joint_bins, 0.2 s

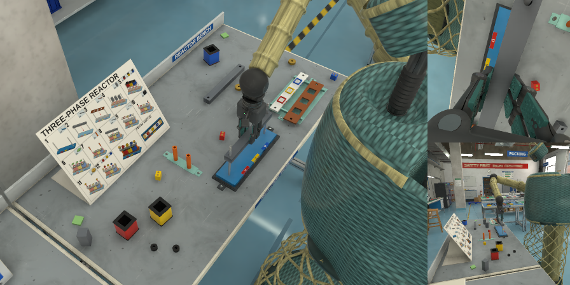R joints 113 28 54 136 -93 -59 3, 465 -36 130, 0 0 -100, 99 15 0, 30. Torso joints 704. Base. Camera -125 742 1253, 44 -46 -77, -71 -70 0

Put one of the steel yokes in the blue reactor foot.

117 125 122 124 112 132 134 34 127 128 128 128
